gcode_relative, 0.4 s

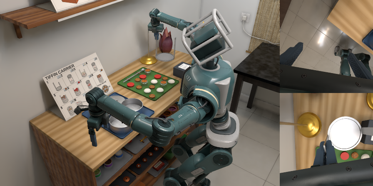R 466 -632 257, -3 -24 -97, -99 11 0, 3. L 443 450 242, 1 1 -100, 0 -100 -1, 110. Base. Camera -2 1194 1050, 26 -78 -57, -95 -30 -3

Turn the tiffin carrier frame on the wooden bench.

T1 G91 G1 X4.3 Y-1.6 Z-1.7 A-0.7 B-0.3 C-6.2 S0.4
